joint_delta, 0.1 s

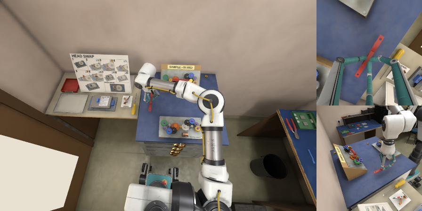R joints 117 0 -111 80 117 -75 -22, 606 132 57, 0 0 -100, -6 100 0, 7, tips 0 -15 199, 5 5 198, -6 5 197. Torso joints 296. Base. Camera 112 7 908, 47 6 -88, 13 -99 0

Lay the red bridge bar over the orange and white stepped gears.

R543542473583525532624493t500515495i495488496m505490497 B500500500
